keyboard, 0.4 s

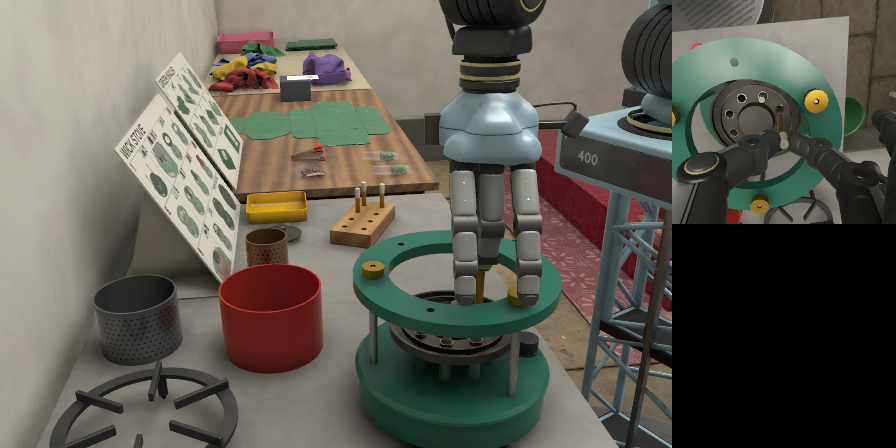R 153 313 657, 1 100 -5, -5 -5 -100, 3, tips 0 -15 175, 30 94 176, 0 12 177, -30 95 176. Base. Camera 540, -1 39 92, 100 3 0

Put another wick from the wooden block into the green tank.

> d1 f14 s1 x3
